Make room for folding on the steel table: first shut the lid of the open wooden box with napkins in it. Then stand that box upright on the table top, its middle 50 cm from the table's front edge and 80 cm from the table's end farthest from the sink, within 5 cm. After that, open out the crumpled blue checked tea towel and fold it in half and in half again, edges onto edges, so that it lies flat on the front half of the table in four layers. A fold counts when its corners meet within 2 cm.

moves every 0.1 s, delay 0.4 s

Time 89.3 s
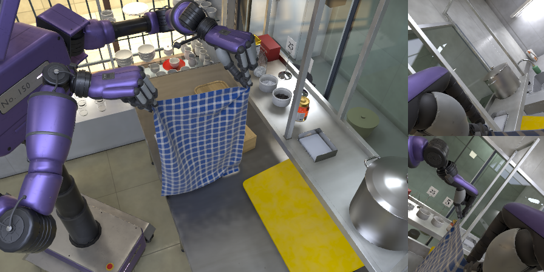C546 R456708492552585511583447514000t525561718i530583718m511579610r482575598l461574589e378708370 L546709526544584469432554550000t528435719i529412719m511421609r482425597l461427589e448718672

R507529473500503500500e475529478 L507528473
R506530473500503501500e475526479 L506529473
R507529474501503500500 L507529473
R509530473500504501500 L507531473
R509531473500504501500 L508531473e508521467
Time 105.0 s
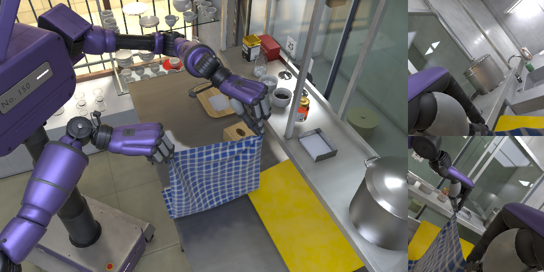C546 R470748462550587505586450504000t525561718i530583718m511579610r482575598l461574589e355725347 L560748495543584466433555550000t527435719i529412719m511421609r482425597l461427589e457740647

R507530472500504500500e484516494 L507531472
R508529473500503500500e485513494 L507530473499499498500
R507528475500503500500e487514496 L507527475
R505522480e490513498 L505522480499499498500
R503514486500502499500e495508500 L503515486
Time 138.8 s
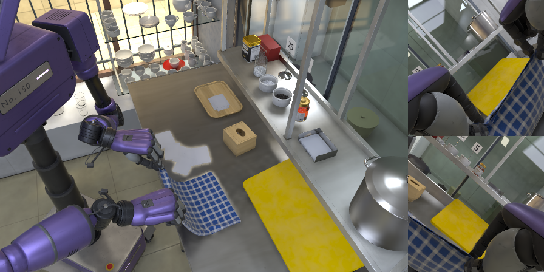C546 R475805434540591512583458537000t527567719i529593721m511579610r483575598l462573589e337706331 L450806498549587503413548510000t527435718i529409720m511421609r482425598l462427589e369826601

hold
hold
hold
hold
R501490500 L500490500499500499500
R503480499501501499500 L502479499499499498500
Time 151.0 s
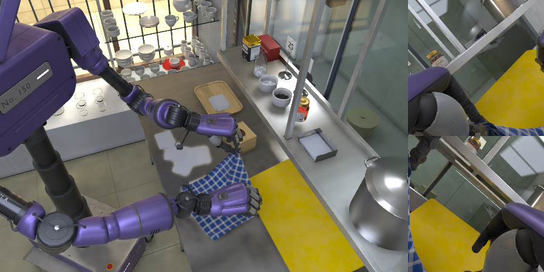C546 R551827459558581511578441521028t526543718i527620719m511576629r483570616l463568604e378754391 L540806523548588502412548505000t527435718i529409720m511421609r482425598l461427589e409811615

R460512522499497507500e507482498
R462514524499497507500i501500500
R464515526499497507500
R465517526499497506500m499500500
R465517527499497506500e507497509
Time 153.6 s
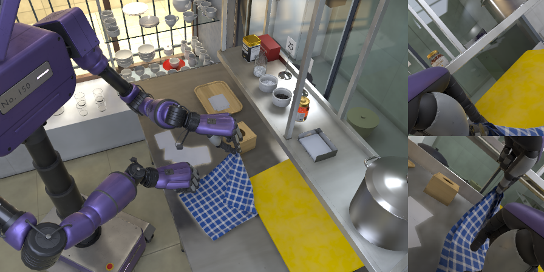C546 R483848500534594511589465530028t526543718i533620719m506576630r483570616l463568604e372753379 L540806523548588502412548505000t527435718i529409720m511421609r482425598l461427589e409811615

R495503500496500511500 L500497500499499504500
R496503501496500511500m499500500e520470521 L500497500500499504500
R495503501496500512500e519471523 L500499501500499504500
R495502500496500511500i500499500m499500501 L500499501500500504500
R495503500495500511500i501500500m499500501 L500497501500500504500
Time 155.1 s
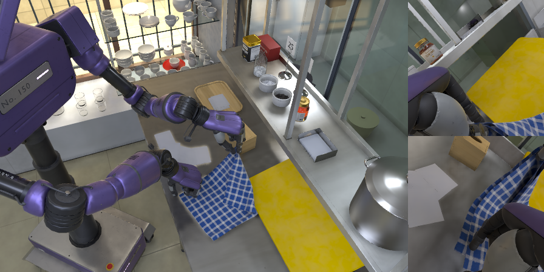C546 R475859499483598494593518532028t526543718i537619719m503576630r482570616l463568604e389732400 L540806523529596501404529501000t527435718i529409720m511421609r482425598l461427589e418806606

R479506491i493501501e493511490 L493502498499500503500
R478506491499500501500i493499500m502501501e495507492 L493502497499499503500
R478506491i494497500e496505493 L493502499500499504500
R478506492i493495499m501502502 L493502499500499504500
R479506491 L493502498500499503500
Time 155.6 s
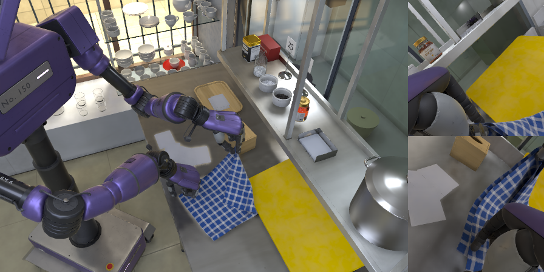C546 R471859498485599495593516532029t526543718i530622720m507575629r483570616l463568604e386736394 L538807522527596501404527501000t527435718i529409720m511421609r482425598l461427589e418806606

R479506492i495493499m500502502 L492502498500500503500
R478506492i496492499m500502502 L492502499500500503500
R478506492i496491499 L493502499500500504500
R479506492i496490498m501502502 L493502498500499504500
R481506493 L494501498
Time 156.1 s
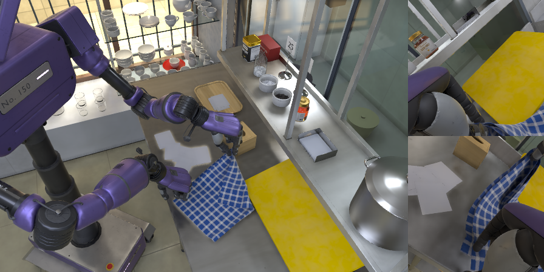C546 R463859495487599495594514532030t527543718i525625720m509574628r483570616l463568604e383736388 L535808521521598500402521500000t527435718i529409720m511421609r482425598l461427589e418806603

R487506496i497492498e501500502 L496500499500500501500
Rm500501502
Ri496498499
Rm500501501
R496504499i496501500
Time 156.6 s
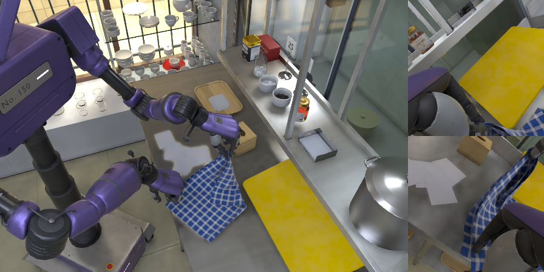C546 R453859491486599495594515532027t527543718i526617719m511575629r483570616l463568604e379737381 L531810520516599500401516499000t527435718i529409720m511421609r482425598l461427589e417807601

Ri496502500
Ri496503500 L499499501
Ri496503500
Ri496504500
Ri496505501
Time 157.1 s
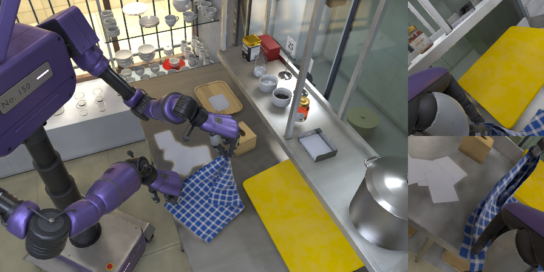C546 R453860491485599494593516532026t527543718i526616719m511576629r483570616l463568604e380736381 L531810520515599500401515499000t527435718i529409720m511421609r482425598l461427589e417807601

Ri496505501
Ri496506501
Ri496506501
Ri496507501 Li502513496
Ri496508501 L502497502t500487496i502512496
L506494503t500489497i502510497
Ri496509501 L509492504t500489497
L509492504t500489497i501508497
Ri497509501 L508492504i501508497m500500501l501501501
Ri497509501 L507492504t500490498m500501502r500500501l501501502
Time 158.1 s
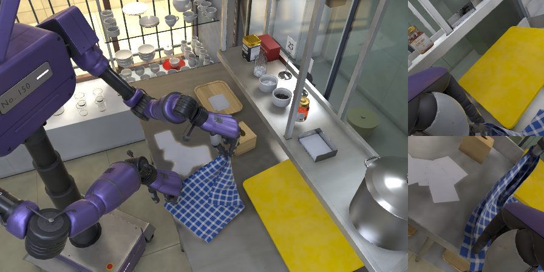C546 R453859490485599494593516532027t527543718i526617719m511576630r483570616l463568604e380736381 L531809521515599500401515499000t527436719i529410720m511421609r482425598l461427589e418806601

L508492504t500489497i501506498m500501503r500501502
L508492504m500501503r500501502l501501502
Ll501501502
Ri498504501 L501497501m500500502r500500501
Ri499502501 Lr500500501
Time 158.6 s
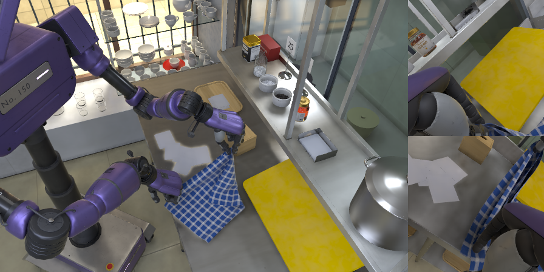C546 R453859491485599495593516532029t527543718i525621719m511576630r483570616l463568604e380736381 L536806522515599500401515499000t527438719i529412719m511422611r482425599l462427590e421804600

Ll501500501
Ri500500501 Lm500500501r500500501
hold
Ri500499500 Ll501500501
hold
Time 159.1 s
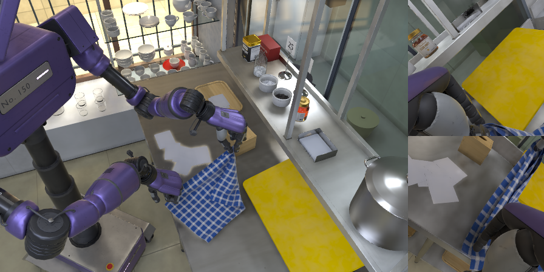C546 R453859491485599495593516532031t527543718i525624720m511576630r483570616l463568604e380736381 L538805523515599500401515499000t528439720i530413719m511422614r482426602l462428592e423803600

Ri500498499
hold
Ri501497500 Lm500500501
Ri501496500
hold
Ri501495500
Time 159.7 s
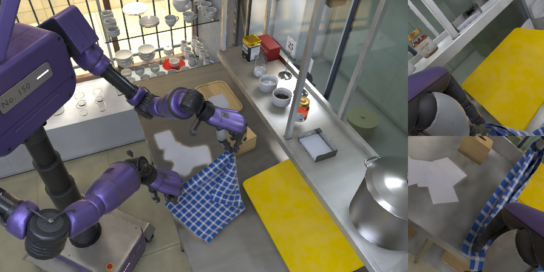C546 R453859491485599495594515532030t527543718i526623720m511576630r483570616l463568604e380736381 L538805523515599500401515499000t528439720i530413719m511422616r483426603l462428593e423803600

Ri501495499 Lt499487497r500501500
L501497501t499488497i501503499m500501501r500501501l501501501
Ri500495499 Lm500501502r500501502l501501502
Ri500495500 L501497502i500502500m500501503l501501502
Lt498488497m500500503r500501502l501500502
L500497501r500501502l501500502
Ri501495499 Lm500500502r500501502
Ll501501502
Ri501494499 Lm500500502r500500501
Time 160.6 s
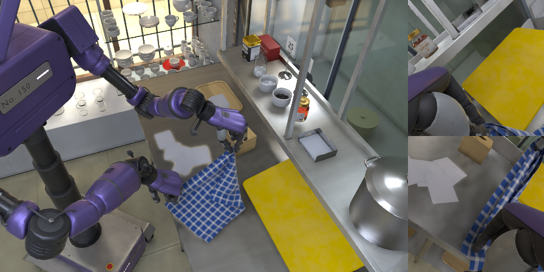C546 R453859491485599495594516532029t527543718i526621720m511576630r483570616l463568604e380736381 L538804523515599500401515499000t528440720i530412719m511423618r483427605l463430595e423802600

Ri500495499 Li501504499r500500501
Ri500495499
hold
Ll500500501
Li500504499m500500501r500500501
Ri499501501
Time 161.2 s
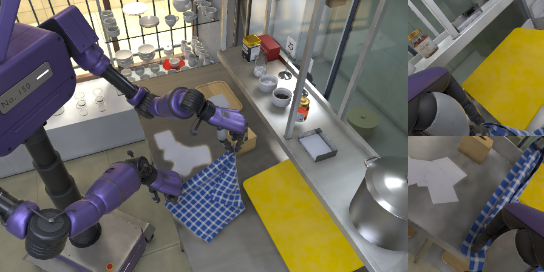C546 R453859491485599495593516532028t527543718i526620719m511576630r483570616l463568604e380736381 L538804523515599500401515499000t527438719i529411720m511423621r483428608l463431598e423802600

hold
Ri499502501
Ri499503501
Ri499504501
hold
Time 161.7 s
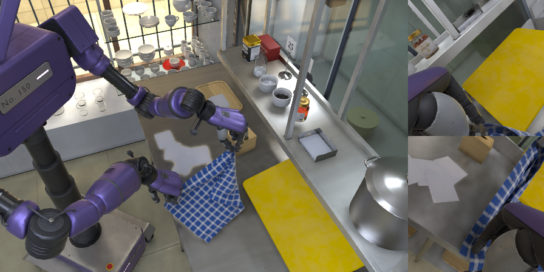C546 R453859491485599495593516532026t527543718i527616719m511576630r483570616l463568604e380736381 L539804523515599500401515499000t527436719i529411719m511423622r483428609l462431599e423802600

Ri499505501
Ri499506501
hold
Ri499507501
Ri499507501
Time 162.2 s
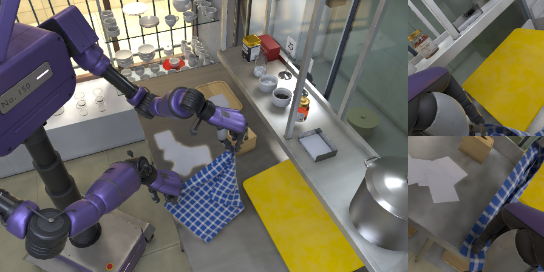C546 R453859491485599494593516532027t527543718i526616719m511576630r483570616l463568604e380736381 L539804523515599500401515499000t527436719i529411719m511423622r483428609l462431599e423802600

Ri499508501
hold
Ri499509502 L497504500t500489497i501506498
R496504499 L494512498t500485496i502510497m500500497r499499497l501499497
R494505498 L490520497t500483495i502512496m500500495r499499495l501499496
R493505498i499509501 L488525496m500500495l501499496e491506500
R493505498i499508501 L487527496m500500495r500499495l501499496
R493506498 L486529496m500500495r500499495l500499496
R493506497i499504501 L486529495m500499495l500499496
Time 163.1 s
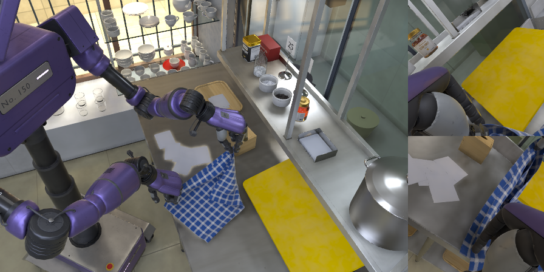C546 R452859490485599494593516532028t527543718i527619720m511576630r483570616l463568604e380736381 L537808522515599500401515499000t527436719i530412719m511423621r483428607l463430597e420805601

R493506497 L487528495m500499496r500498496l500499497
R493506497i499501500 L488525496m500498497l500498498
R493507497i499499500 L490520497m500499498r499498498
Ri499498500 L493513499
Ri500497500 L496505499
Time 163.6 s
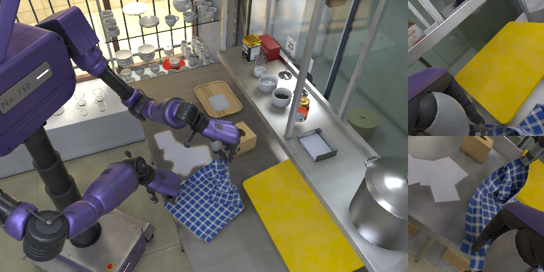C546 R451859490485599495593515532031t527543718i526625720m511576630r483570616l463568604e379736379 L531821520515599500401515499000t527435719i529412719m511423613r483427600l462429591e413810603

R495503498i500496499
R495497498i500496499
R496492499499500501500i500496499
R498488501500500499500
R497491501501500495500
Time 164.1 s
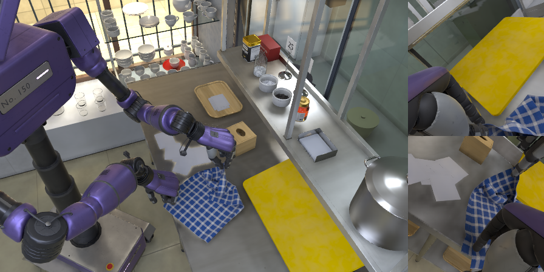C546 R450859489486599495593515532030t527543718i525624720m511576630r483570616l463568604e378736379 L527831519516599500401516499000t527435719i529412719m511421610r482425598l461427589e406813605

R496498501503500491500i500499500e489510488
R494504501504499488500
R493506501505499487500
R493507502505499487500i500499500
R493507502505499486500
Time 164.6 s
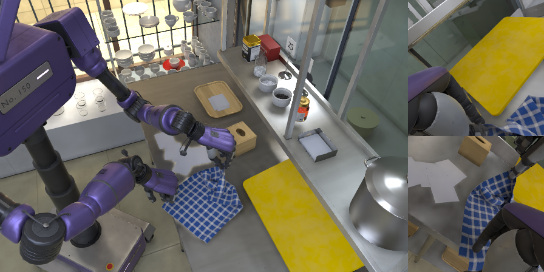C546 R449855489490599496594511532029t527543718i526621719m511576630r483570616l463568604e376737375 L527831519515599500401515499000t527435719i529412719m511421610r482425598l461427589e407813605

R494507502505499486500
R494507502506500486500
R494507502506500486500e467537491
R493508502505499485500e466537493
R494507502505499485500e463539495
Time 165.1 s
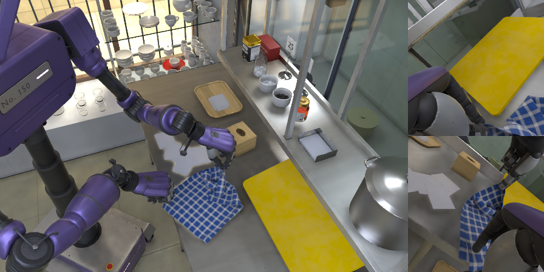C546 R449857490513599504593487533029t527543718i526621719m511576630r483570616l463568604e365750367 L527831519515599500401515499000t527435719i529412719m511421610r482425598l461427589e407813605

R494507502506500485500e461540499
R495507501506500485500m499500500
R495508502506500485500
R495507502505500487500i501499500
R495506502504500490500
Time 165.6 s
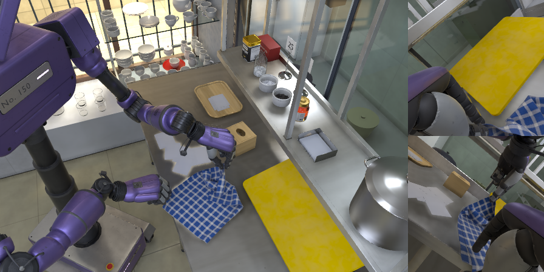C546 R448860491537592513586460532029t527543718i526621719m511576630r483570616l463568604e346770362 L527831519515599500401515499000t527435719i529412719m511421610r482425598l461427589e407813604

R497503501502500494500
R498502501501500497500
hold
hold
hold
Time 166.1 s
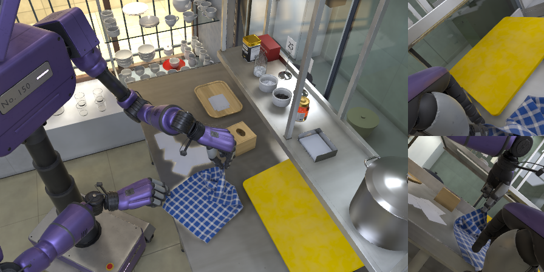C546 R447862493558579521574438528028t527543718i528620719m510576630r483570616l463568604e326788364 L527831519515599500401515499000t527435719i529412719m511421610r482425598l461427589e407813604

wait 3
Rm499500500
hold
L500499501
R499499500
R499500501
R499503504i501500500
R500507507m499500501
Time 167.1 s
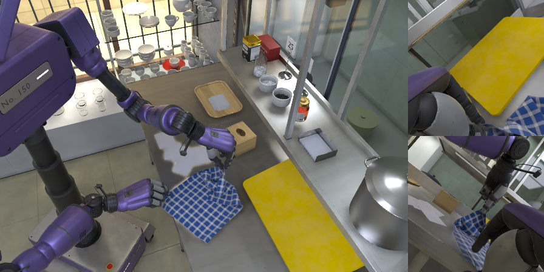C546 R448863493559578522573437527028t527543718i528620719m510576630r483570616l463568604e326789364 L527831519515599500401515499000t527435719i529412719m511421610r482425598l461427589e407813605

R500509507e507503509
R500509506
R499508504m499500500
R498507501m498500500
R496504499m499500500
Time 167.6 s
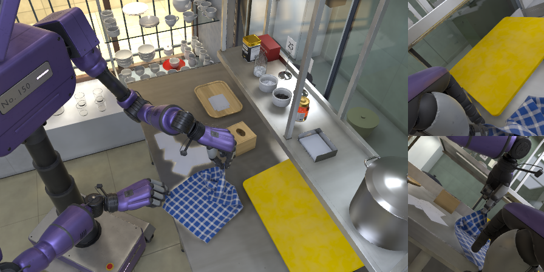C546 R448865494559578522573437528028t527543718i529620720m509576630r483570616l463568604e326791367 L527831519515599500401515499000t527435719i529412719m511421610r482425598l461427589e407813605

R493502498
R492502498i499498500m501500500 L499499500
R493501499i498497500
R495501500i497497499
Ri497495499
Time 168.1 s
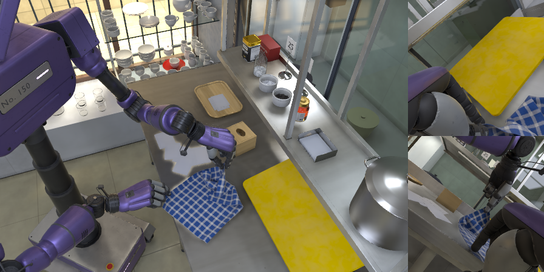C546 R448868495560577522572437527029t527543718i529622720m508576630r483570616l463568604e325792368 L527831519515599500401515499000t527435719i529412719m511421610r482425598l461427589e407813605

R499497500i497495499m500501500
R501493500i497495499m501501500
R504492500i497495499e512492498
R507493500i500498500m501501501
R508496500i501499500
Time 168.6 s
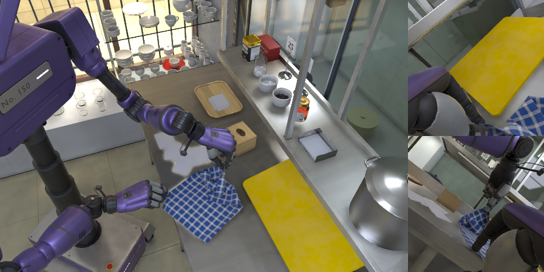C546 R445868495560577522572437527029t527543718i527622720m509575630r483570616l463568604e323793367 L527831519515599500401515499000t527435719i529412719m511421610r482425598l461427589e407813604

R508497500
R504498500i501500500m499500501
hold
hold
hold
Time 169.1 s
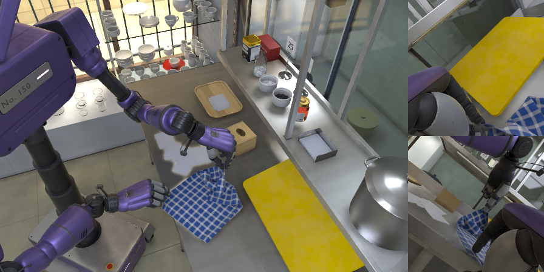C546 R448866494559578522573437527028t527543718i526620720m511576629r483570616l463568604e326791367 L527831519515599500401515499000t527435719i529412719m511421610r482425598l461427589e407813604

hold
R503499502
R508500504
R509500504
R509500504m499500500
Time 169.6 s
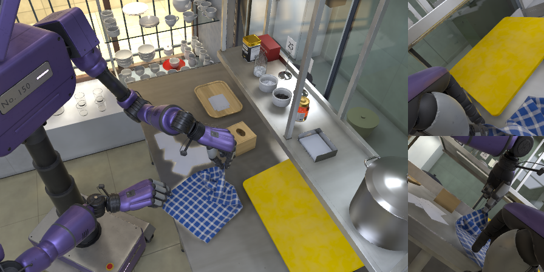C546 R449865494559578522573437527028t527543718i528620720m510576630r483570616l463568604e327790367 L527831519515599500401515499000t527435719i529412719m511421610r482425598l461427589e407813604

R508499504
R507499503t500503500i501497500e511497506
R503498502t500504499i501497499m499500499r500500499l500500499
R498497500t500503500m499500500r500501500l501500500
R496497499t500502500i500499500
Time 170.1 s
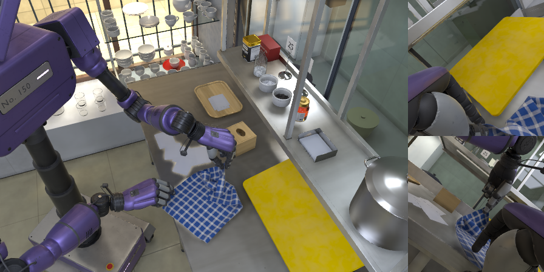C546 R454866496559578522573437528028t527543718i528620720m510576630r483570616l463568604e330791370 L527831519515599500401515499000t527435719i529412719m511421610r482425598l461427589e407813604

R496497499t500504500i500497500m499500498r500501498l501500498
R497498500t500505499i501495499m499499494r500500495l501500495
R497499500t500503500i500499500m499501501r500500501l500500501
R497498500t499503500i500494500
R496498500t499506501i500494501m499501504r500500503l500500503
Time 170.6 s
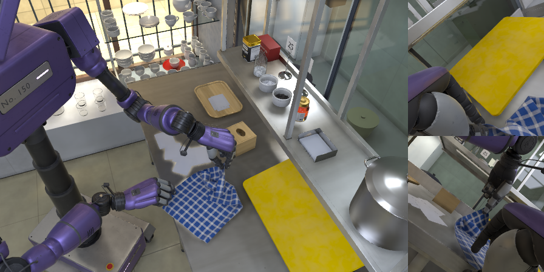C546 R455865496559578522573437527023t527547718i529617719m509576629r483571615l463568604e331790369 L527831519515599500401515499000t527435719i529412719m511421610r482425598l461427589e407813605

R496498500t500503500i501491500
Rt500504500i501492500
R497498500t500505500i501496500m499500501
R497498500t500504500i501496500
R496498500t500504500i500496500
